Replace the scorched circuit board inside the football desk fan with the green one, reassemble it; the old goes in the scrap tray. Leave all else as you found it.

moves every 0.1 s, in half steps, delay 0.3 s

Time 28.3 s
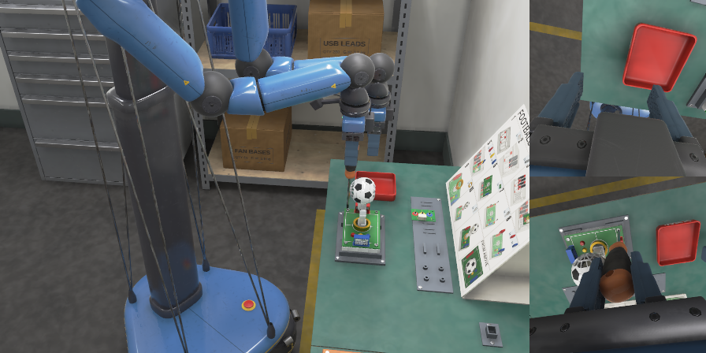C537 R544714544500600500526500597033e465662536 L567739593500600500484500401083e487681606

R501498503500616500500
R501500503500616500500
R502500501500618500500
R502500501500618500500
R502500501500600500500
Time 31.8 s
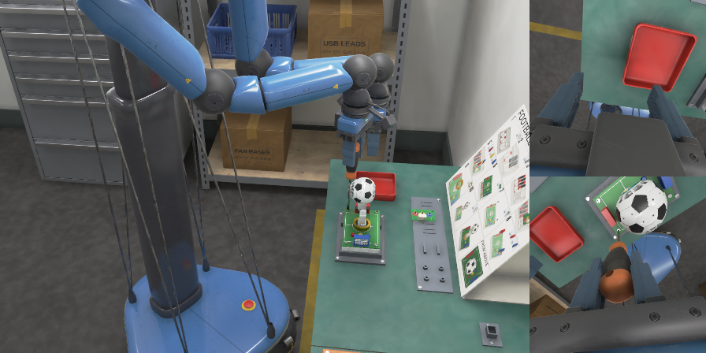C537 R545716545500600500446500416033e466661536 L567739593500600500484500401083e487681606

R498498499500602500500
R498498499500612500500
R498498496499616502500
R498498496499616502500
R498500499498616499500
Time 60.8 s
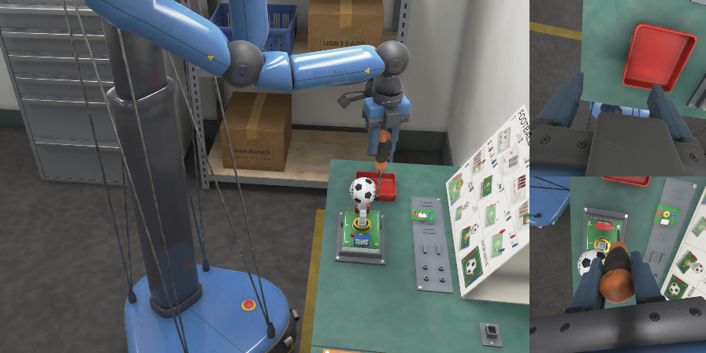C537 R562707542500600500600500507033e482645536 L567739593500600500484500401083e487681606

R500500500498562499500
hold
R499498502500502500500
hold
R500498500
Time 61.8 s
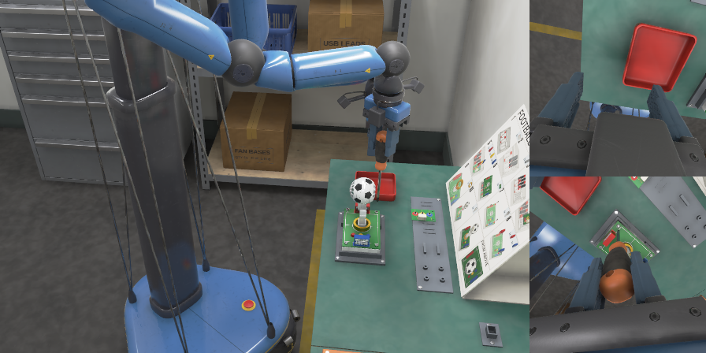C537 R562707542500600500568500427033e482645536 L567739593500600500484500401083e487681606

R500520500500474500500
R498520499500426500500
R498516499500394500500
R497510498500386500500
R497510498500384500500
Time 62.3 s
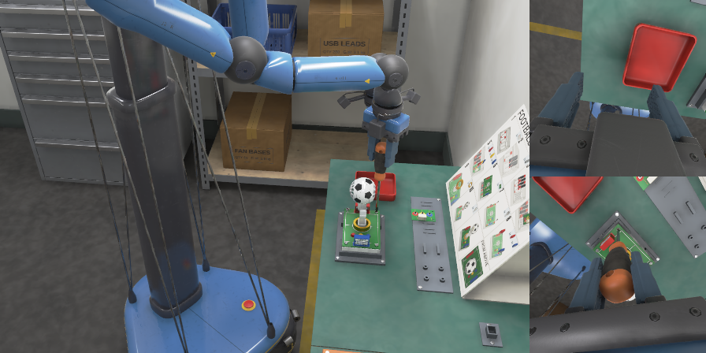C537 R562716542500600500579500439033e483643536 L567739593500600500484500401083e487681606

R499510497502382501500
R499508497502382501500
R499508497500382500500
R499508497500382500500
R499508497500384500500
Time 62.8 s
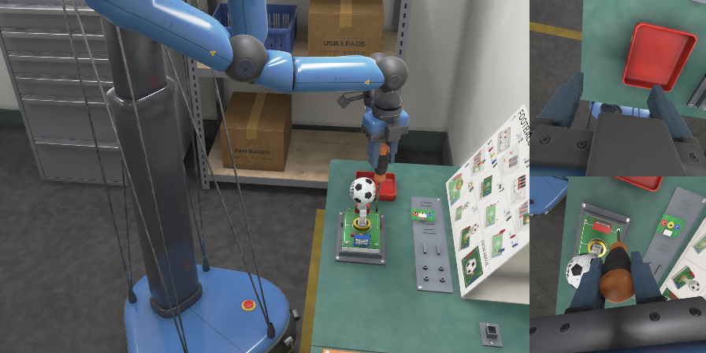C537 R562716542500600500590500543033e484643536 L566739593500600500484500401083e487681606

R499508497500384500500
R501508498500382500500
R501508498500384500500
R500508500500384500500
R500508500500384500500
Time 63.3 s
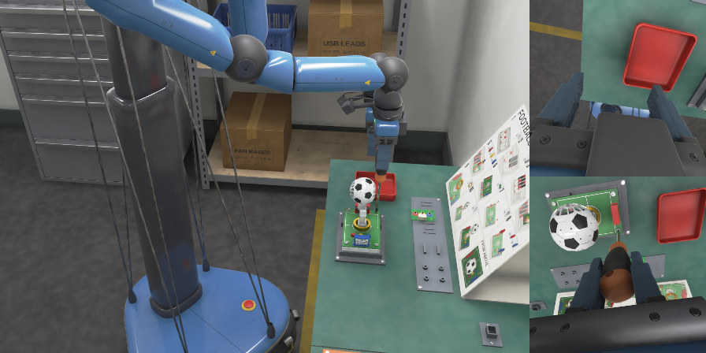C537 R562716541500600500501500600033e484642536 L566739593500600500484500401083e487681606

R500508500500382500500
R500508500500382500500
R500508500500384500500
R500508500500384500500
R499508502500382500500
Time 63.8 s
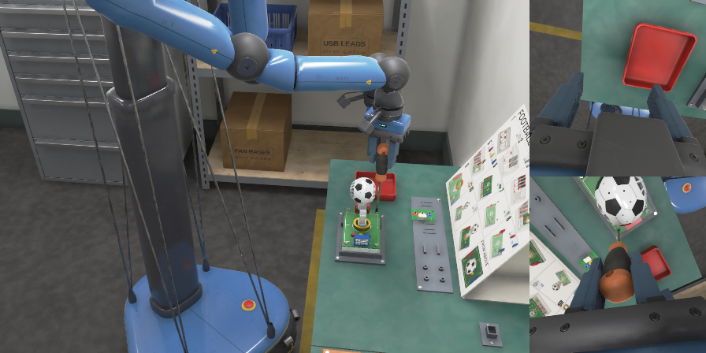C537 R563716541500600500416500554033e485641536 L566739593500600500484500401083e487681606

R499508502500382500500
R499508502500384500500
R497508501501410498500
R498508499501458498500
R500508500500490500500
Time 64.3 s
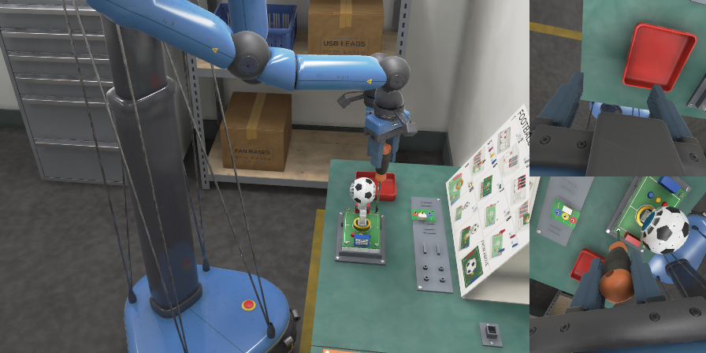C537 R563716542500600500421500438033e485641536 L566739593500600500484500401083e487681606

R500508500
hold
R498504499500506500500
R498494499501514498500
R498490499500538500500
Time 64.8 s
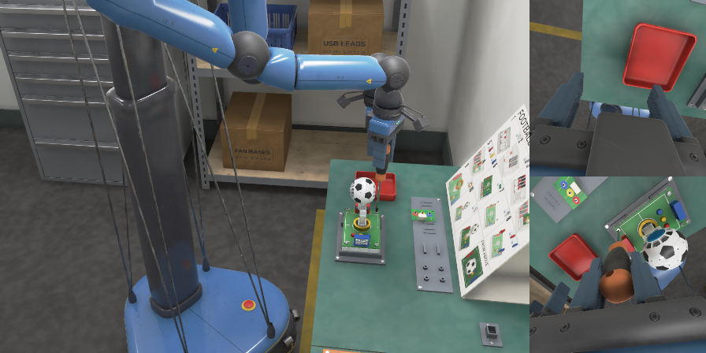C537 R563716542500600500443500418033e485641536 L566739593500600500484500401083e487681606

R501490498500570500500
R500496500500594500500
R498498499500608500500
R499498497500614500500
R499500497500616500500
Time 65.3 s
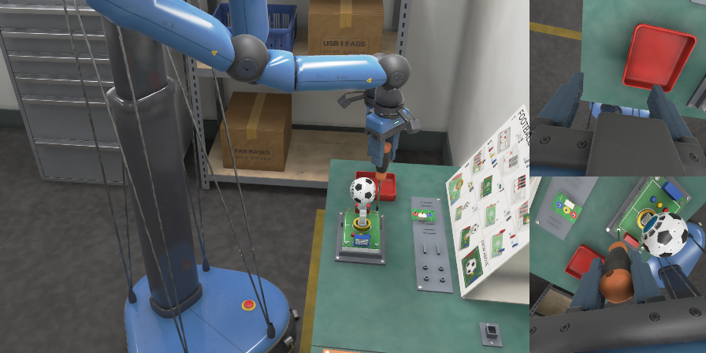C537 R563715542500600500421500438033e484642536 L567739593500600500484500401083e487681606

R498500499500616500500
R498498499500616500500
R498498499499616502500
R497500501499616502500
R497500501500616500500
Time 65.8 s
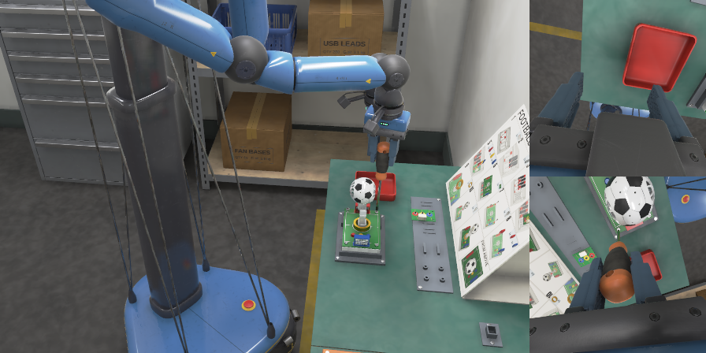C537 R563715541500600500414500550033e484643536 L567739593500600500484500401083e487681606

R497498501500618500500
R498498499500618500500
R497500501500616500500
R497500501500616500500
R499498502500616500500
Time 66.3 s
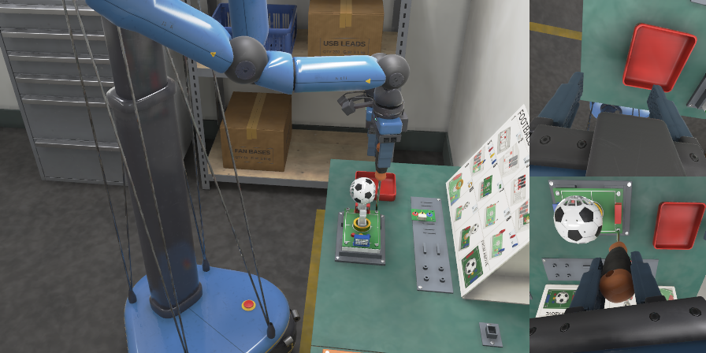C537 R562714541500600500496500600033e483643536 L567739593500600500484500401083e487681606

R499498502500616500500
R499500502498616499500
R501500503498618499500
R501498503500618500500
R501498503500616500500
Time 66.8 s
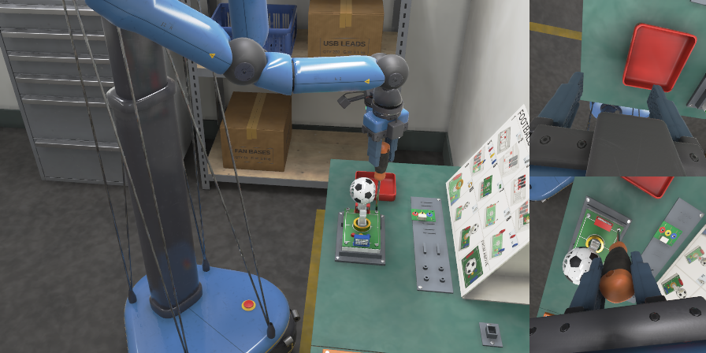C537 R562715541500600500593500537033e483644535 L567739593500600500484500401083e487681606

R502498501500616500500
R500504500
R498516499500468500500
R498518499500404500500
R498510499500386500500
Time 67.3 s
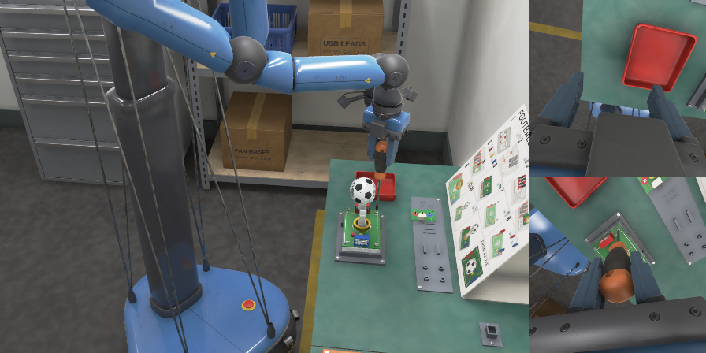C537 R562714542500600500581500441033e483643536 L567739593500600500484500401083e487681606

R497510498500382500500
R499510497500382500500
R499510497502382501500
R499510497500382500500
R499510497500382500500
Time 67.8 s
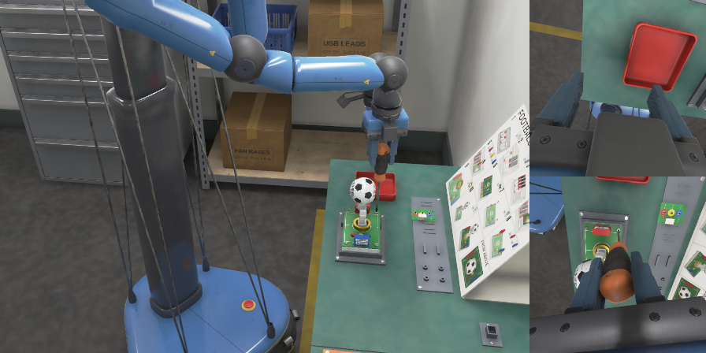C537 R562716542500600500598500521033e484643536 L566739593500600500484500401083e487681606

R499510497500382500500
R499510497500382500500
R501510498500382500500
R501510498500382500500
R501510498500382500500
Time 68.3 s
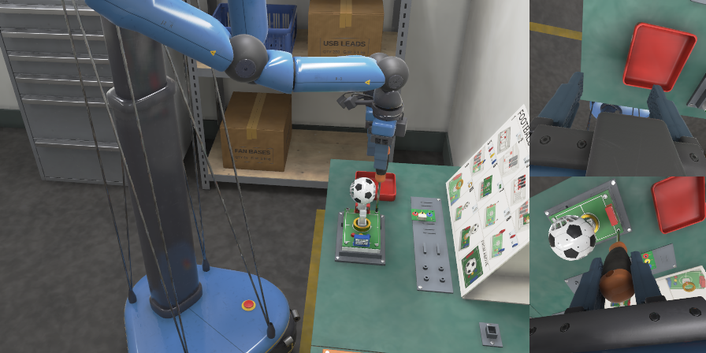C537 R562716541500600500523500597033e484642536 L566739593500600500484500401083e487681606

R501510498500382500500
R500510500500382500500
R500510500500382500500
R500510500500382500500
R500510500500382500500
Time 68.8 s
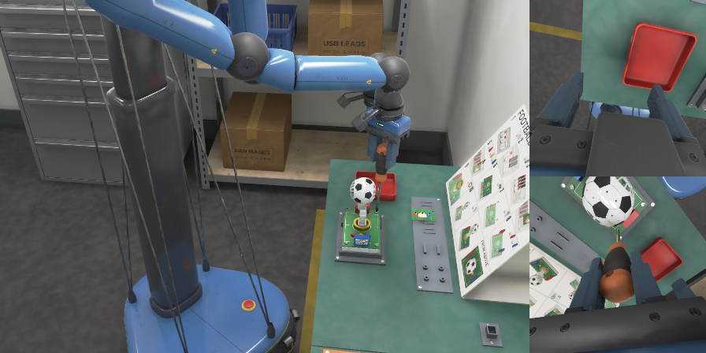C537 R563716541500600500422500563033e485641536 L566739593500600500484500401083e487681606

R499510502500382500500
R499510502501382498500
R497510501501382498500
R497510501500408500500
R500510500500456500500
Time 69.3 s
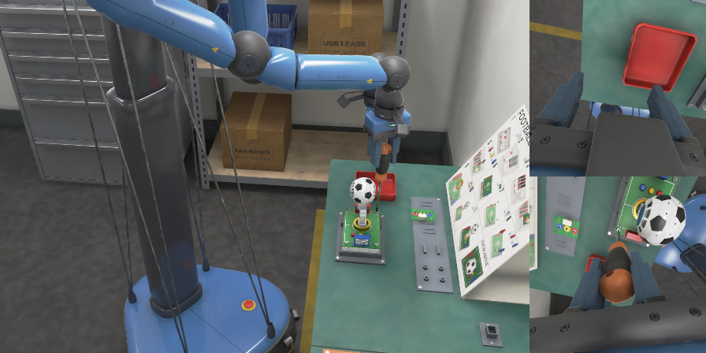C537 R563716542500600500409500458033e485640536 L566739593500600500484500401083e487681606

hold
hold
R498500499500508500500
R498490499500524500500
R500488500500554500500
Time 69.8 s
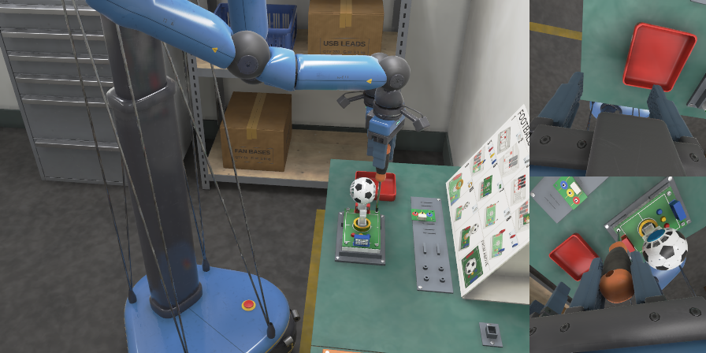C537 R563716542500600500443500418033e485640536 L566739593500600500484500401083e487681606

R500492500500582500500
R498496499500600500500
R499498497498612499500
R499500497500616500500
R498500499500618500500
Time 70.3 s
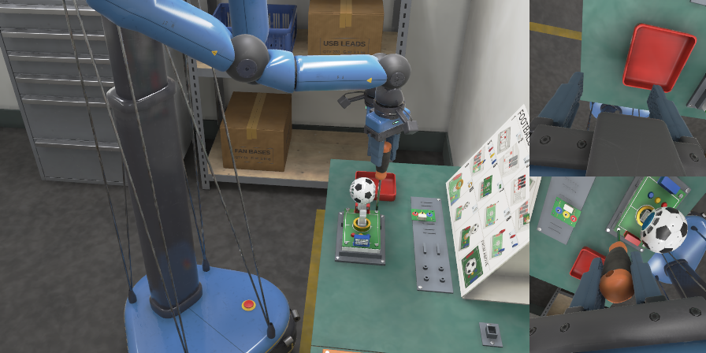C537 R563714542500600500411500454033e484642536 L567739593500600500484500401083e487681606

R498500499500618500500
R498500499500616500500
R498498499499616502500
R497498501499618502500
R497498501500616500500
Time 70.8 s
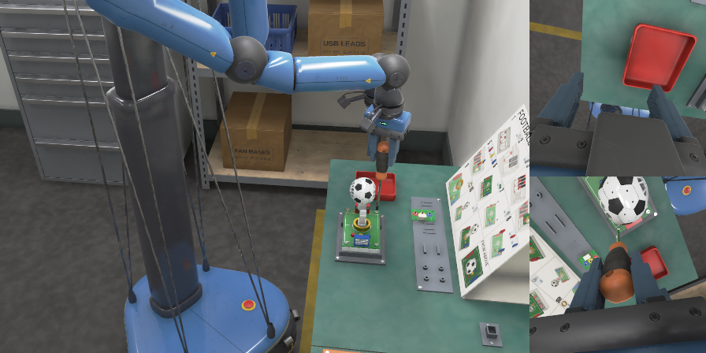C537 R563714541500600500420500560033e483643536 L567739593500600500484500401083e487681606

R497500501500616500500
R497500501500616500500
R497500501500618500500
R499500502500618500500
R499498502498616499500
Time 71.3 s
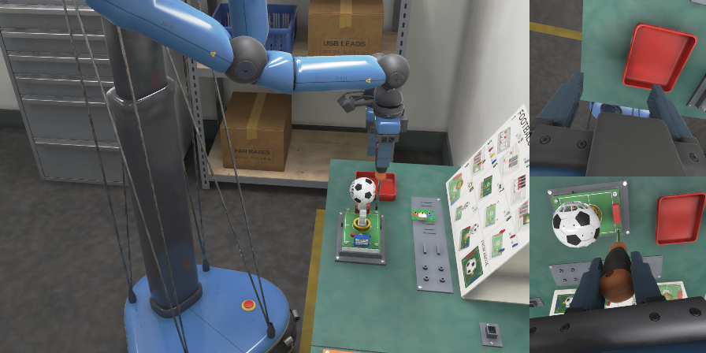C537 R562714541499600500518500598033e483643536 L567739593500600500484500401083e487681606

R499498502498616499500
R499500502500618500500
R502498501500618500500
R502498501500616500500
R501498503500616500500
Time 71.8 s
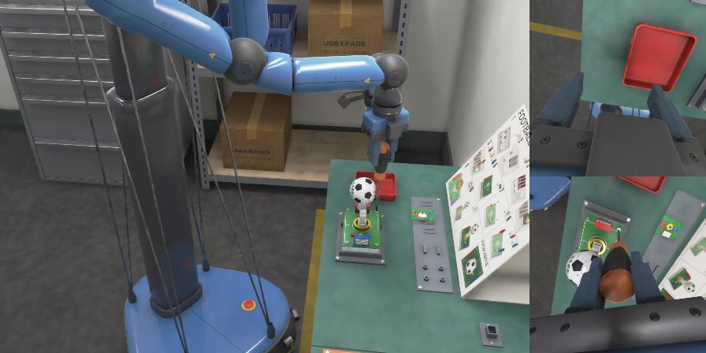C537 R562714541500600500593500537033e483644536 L567739593500600500484500401083e487681606

R501502503498600499500
R500510500498518499500
R498516499500430500500
R497512498500392500500
R497510498500382500500
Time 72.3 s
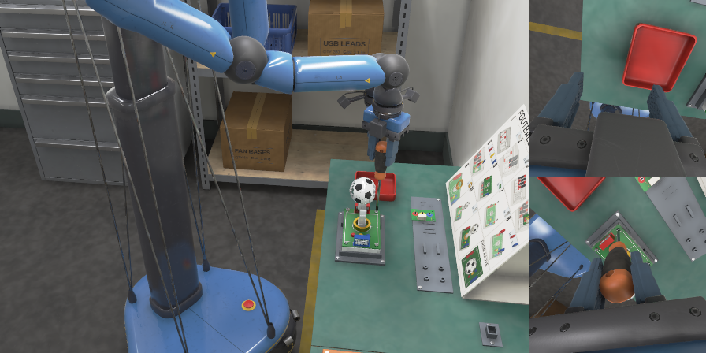C537 R562715542500600500576500435033e483643536 L567739593500600500484500401083e487681606

R499510497500382500500
R499510497502382501500
R499510497502382501500
R499510497500382500500
R499510497500382500500
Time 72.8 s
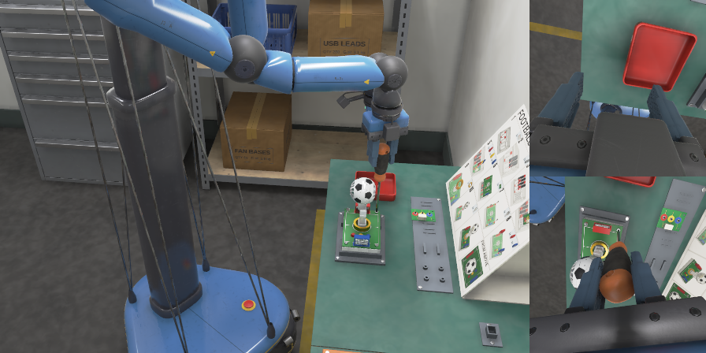C537 R562716542500600500598500522033e484643536 L566739593500600500484500401083e487681606

R499510497500382500500
R501510498500382500500
R501510498500382500500
R501510498500382500500
R501510498500382500500
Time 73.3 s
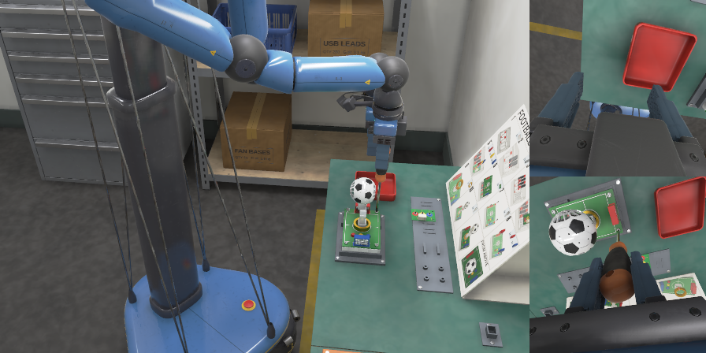C537 R562716541500600500512500599033e484642536 L566739593500600500484500401083e487681606

R500508500500382500500
R500508500500382500500
R500508500500382500500
R500508500500384500500
R499508502501382498500
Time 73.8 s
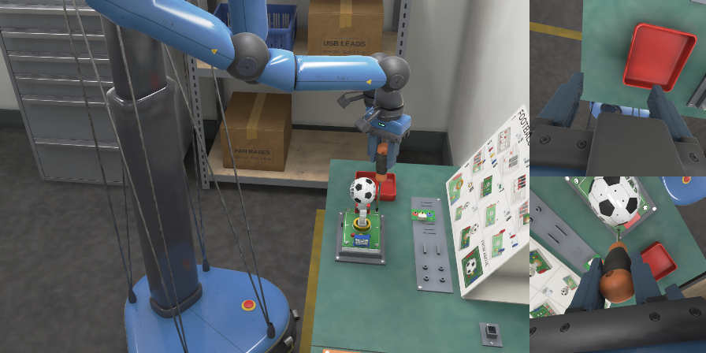C537 R563716541500600500416500554033e485641536 L566739593500600500484500401083e487681606

R499508502501382498500
R499508502500382500500
R499508502500390500500
R499508502500432500500
R498508499500476500500
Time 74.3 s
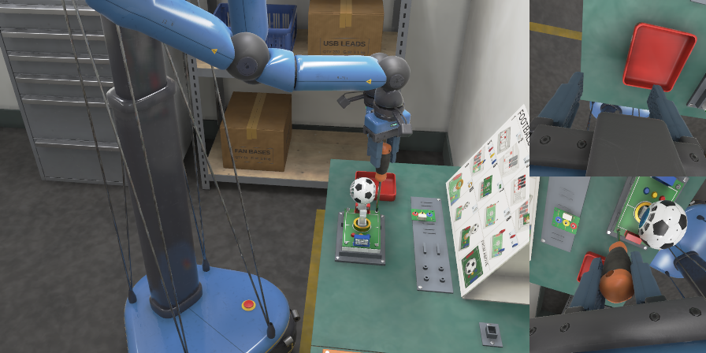C537 R563716542500600500409500458033e485641536 L566739593500600500484500401083e487681606

hold
hold
R498498499500508500500
R498490499500522500500
R500488500500552500500
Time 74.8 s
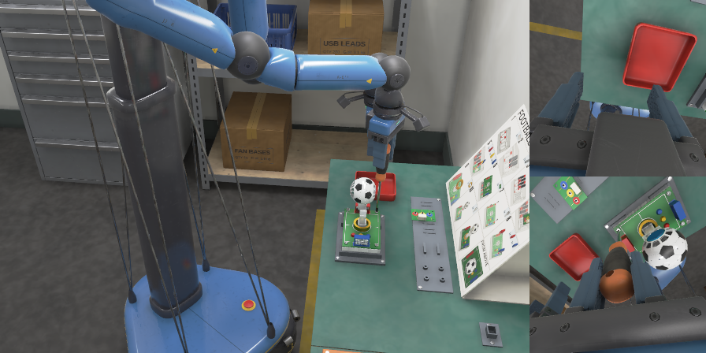C537 R563715542500600500443500418033e485641536 L567739593500600500484500401083e487681606

R501492498500584500500
R498496499500602500500
R498498499500612500500
R498500499500616500500
R499500497500618500500
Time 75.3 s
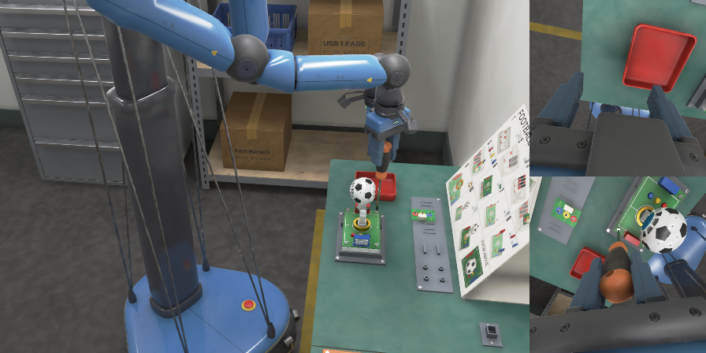C537 R563714542500600500416500446033e484642536 L567739593500600500484500401083e487681606

R499500497499616502500
R498500499499616502500
R497498501500616500500
R497498501500616500500
R498498499500616500500
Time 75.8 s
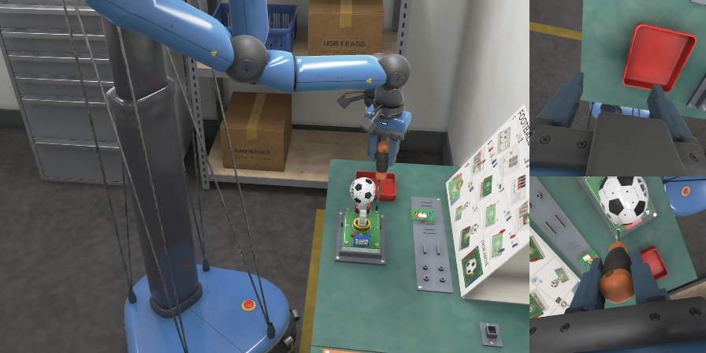C537 R563714541500600500420500560033e484642535 L567739593500600500484500401083e487681606

R498498499500618500500
R497500501500618500500
R499500502500616500500
R499500502500616500500
R499498502500618500500
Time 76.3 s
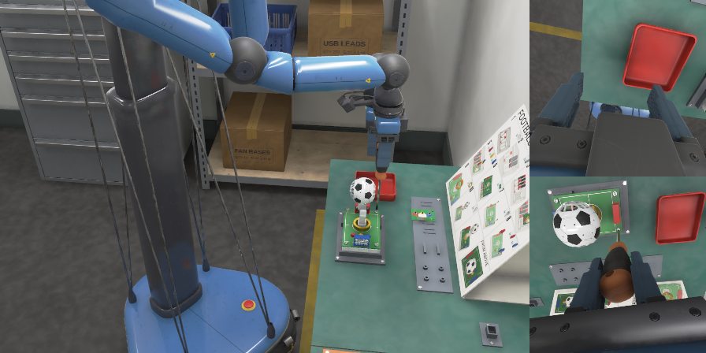C537 R562714541500600500519500598033e483643535 L567739593500600500484500401083e487681606

R498498503500618500500
R501498503500616500500
R501500503500616500500
R501500503500616500500
R500500500499616502500
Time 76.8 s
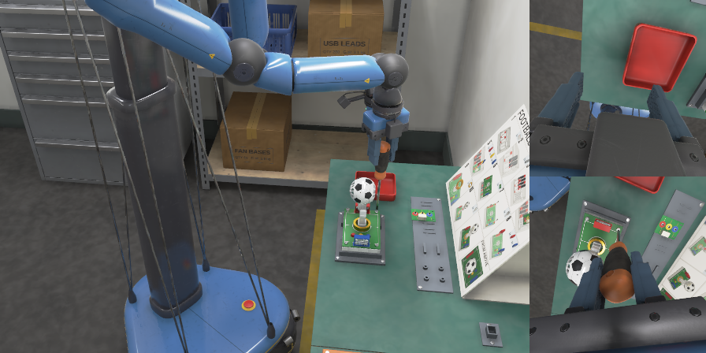C537 R562714542500600500597500526033e483644536 L567739593500600500484500401083e487681606

R500500500499602502500
R500508500500518500500
R497518501500428500500
R498514499500392500500
R497510498501384498500
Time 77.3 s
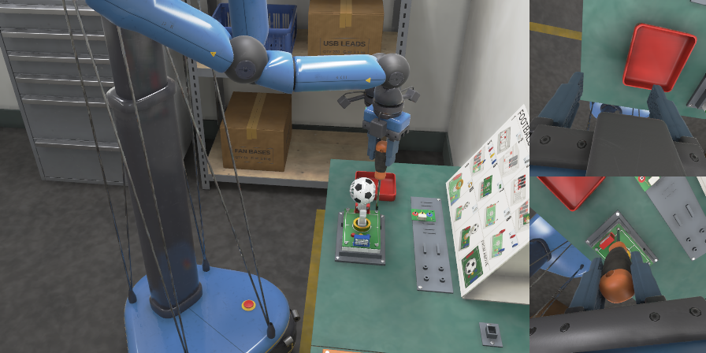C537 R562714542500600500576500435033e484643536 L567739593500600500484500401083e487681606

R498510496501382498500
R499510497500382500500
R501510498500382500500
R501510498500382500500
R499510497500382500500
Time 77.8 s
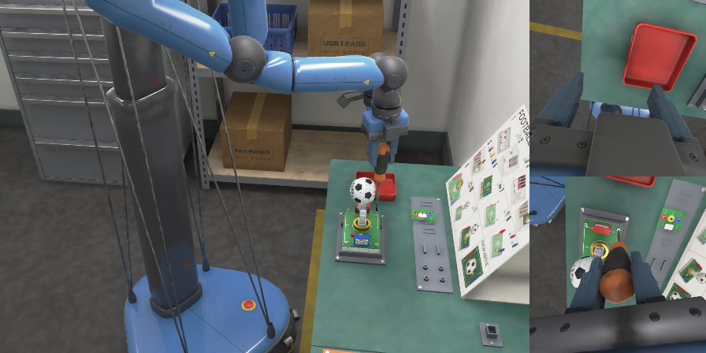C537 R562715541500600500595500532033e483643536 L566739593500600500484500401083e487681606

R499510497501382498500
R501510498501382498500
R501510498500382500500
R503510499500382500500
R503510499500382500500
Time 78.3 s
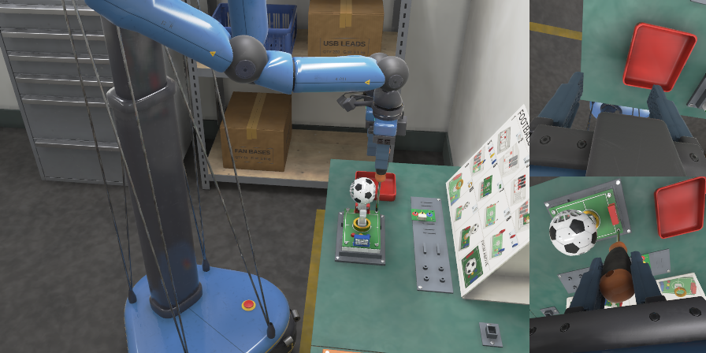C537 R562715541500600500512500599033e484643535 L566739593500600500484500401083e487681606

R503510499500382500500
R500510500501382498500
R500510500501382498500
R500510500501382498500
R499510502501382498500
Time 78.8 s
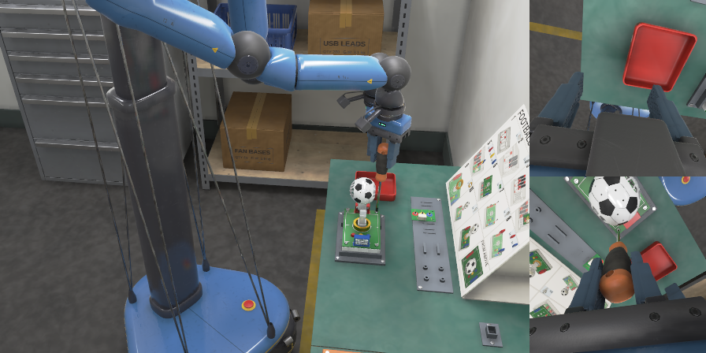C537 R563715541499600500416499554033e485640536 L566739593500600500484500401083e487681606

R499510502500382500500
R499510502500382500500
R499510502501390498500
R497510501501432498500
hold
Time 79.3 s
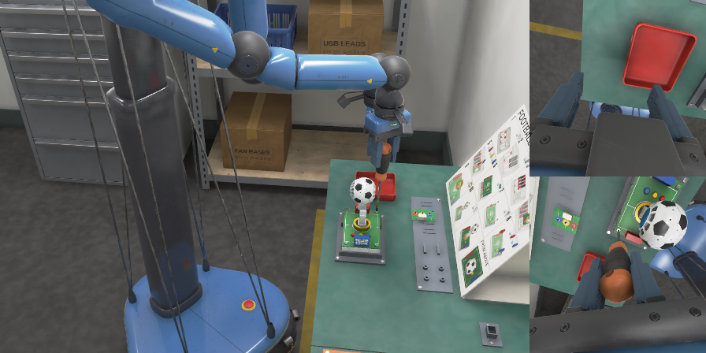C537 R563715542500600500415500447033e485640536 L566739593500600500484500401083e487681606

R500510500
hold
hold
R500498500500508500500
R500488500500522500500
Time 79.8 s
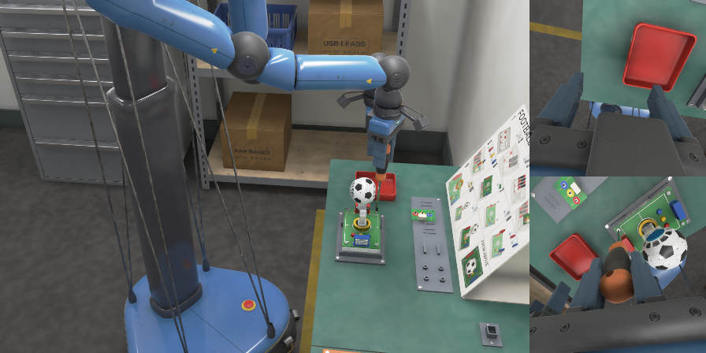C537 R563715542500600500443500418033e485641536 L566739593500600500484500401083e487681606

R501488498500552500500
R499492497500584500500
R498496499500602500500
R498498499498612499500
R498498499498616499500
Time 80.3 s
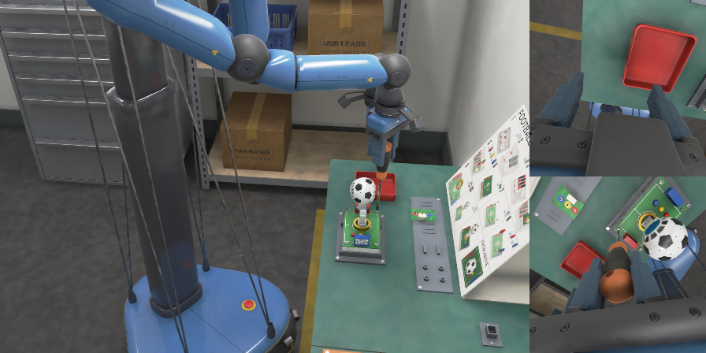C537 R563714542500600500427500431033e484642536 L567739593500600500484500401083e487681606

R498500499500616500500
R498500499502616501500
R499500497500618500500
R498500499500618500500
R497500501500616500500
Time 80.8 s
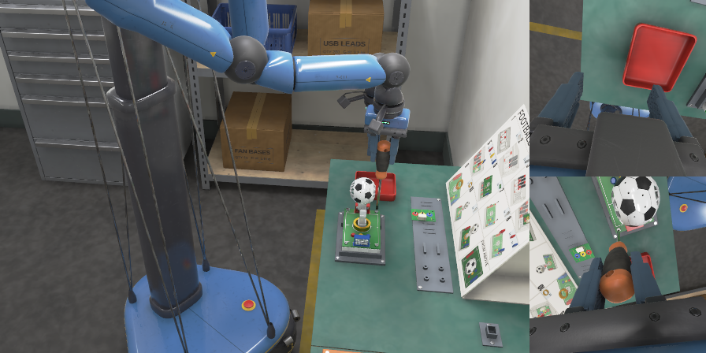C537 R563714541500600500408500540033e484643536 L567739593500600500484500401083e487681606

R497498501500616500500
R497498501500618500500
R497500501500616500500
R499500502500616500500
R499498502500618500500
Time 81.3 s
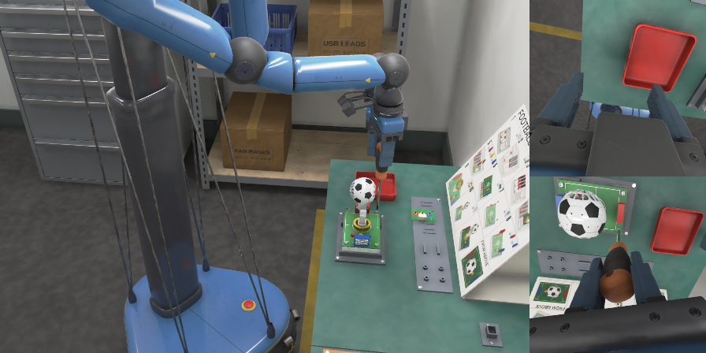C537 R562714541500600500496500600033e483643535 L567739593500600500484500401083e487681606

R499498502500618500500
R499500502500616500500
R499498502500618500500
R501498503500616500500
R501500503500616500500
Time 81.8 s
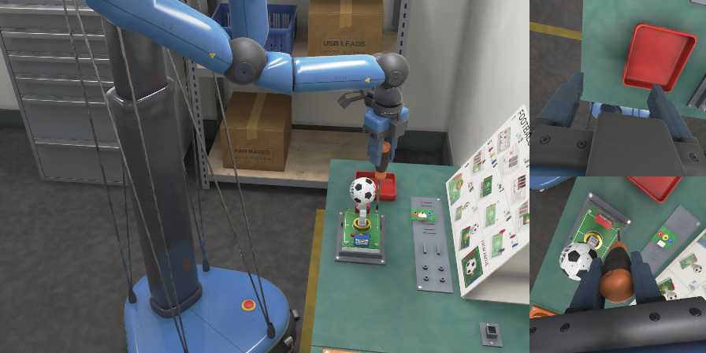C537 R562714541500600500588500547033e483644536 L567739593500600500484500401083e487681606

R502498501500618500500
R500500500500600500500
R500510500498516499500
R498520499498430499500
R498514499500392500500
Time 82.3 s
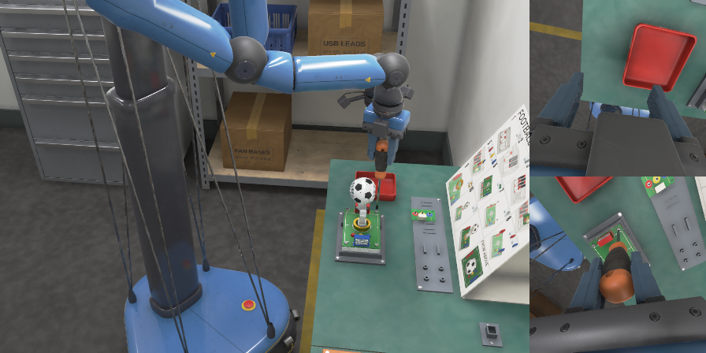C537 R562714542500600500581500442033e483643536 L567739593500600500484500401083e487681606

R498510496500384500500
R498510496500382500500
R499510497500382500500
R499510497500382500500
R499510497500382500500
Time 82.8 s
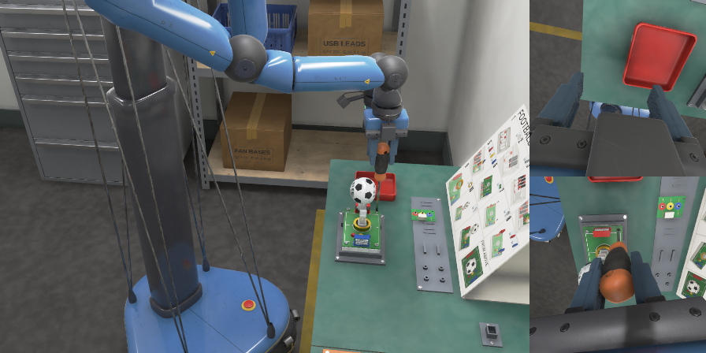C537 R562715542500600500600500499033e484643536 L566738594500600500484500401083e487681606

R499510497500382500500
R499510497500382500500
R501510498500382500500
R501510498500382500500
R501510498500382500500
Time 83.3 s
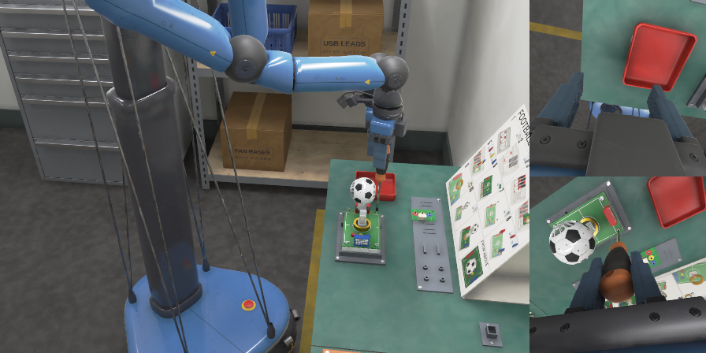C537 R562715541500600500534500594033e484643536 L566739593500600500484500401083e487681606

R501510498500382500500
R501510498500382500500
R500510500500382500500
R500510500500382500500
R500510500500382500500
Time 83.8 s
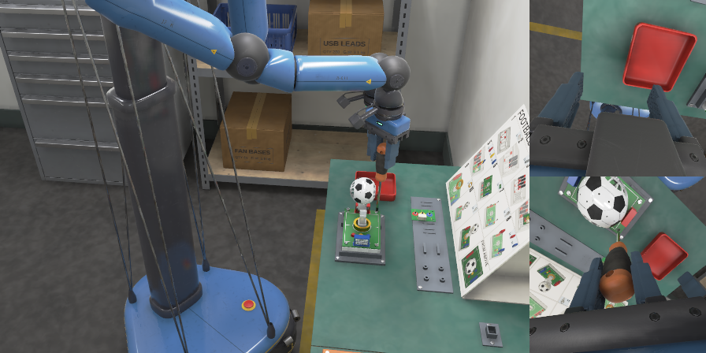C537 R563715541500600500430500571033e485641536 L566739593500600500484500401083e487681606

R500510500501382498500
R499508502501382498500
R499508502500382500500
R499508502500390500500
R498508499500432500500
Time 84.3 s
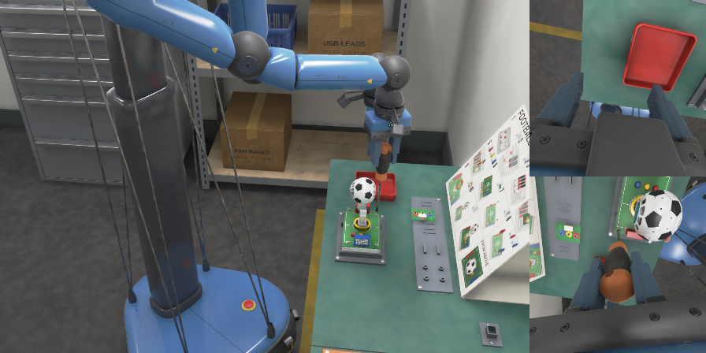C537 R563715541500600500405500468033e485641536 L566739593500600500484500401083e487681606

R498510499501476498500
hold
hold
R500498500500508500500
R500488500500522500500
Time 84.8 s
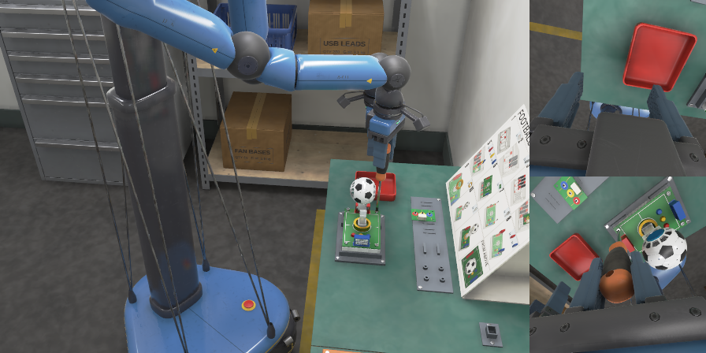C537 R563715542500600500443500418033e485641536 L566739593500600500484500401083e487681606

R500486500500552500500
R500492500500584500500
R498498499500602500500
R499498497500612500500
R499498497499616502500
